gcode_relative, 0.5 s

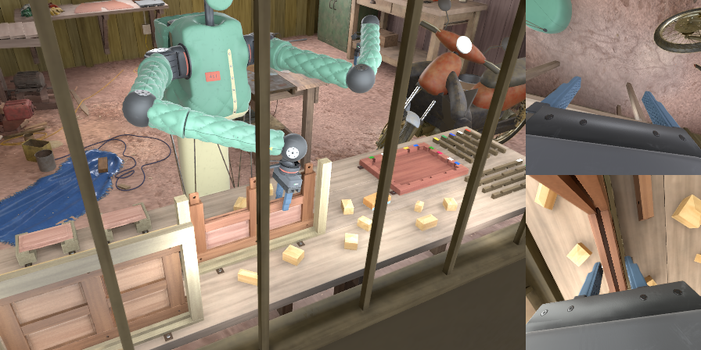R 888 -142 155, -2 -16 -99, -100 9 1, 40. L 247 768 282, 0 0 -100, 0 100 0, 110. Base. Camera 1905 -812 1038, -73 43 -54, 51 86 0

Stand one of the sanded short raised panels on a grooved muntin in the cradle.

T1 G91 G1 X-4.0 Y0.6 Z21.1
